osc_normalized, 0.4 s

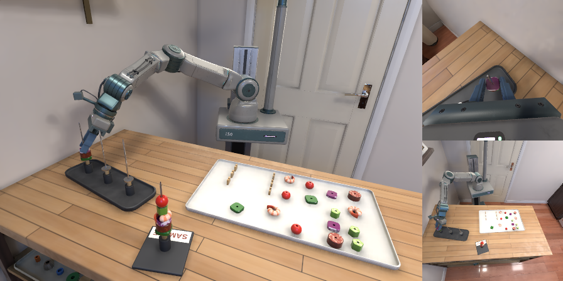R 579 -544 105, 30 -50 -82, -86 -51 0, 32. Camera 1259 -88 471, -90 -5 -42, -7 100 3

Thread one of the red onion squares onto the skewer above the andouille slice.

[0.000, 0.001, -0.003, 0.000, 0.000, 0.000, 0.18]
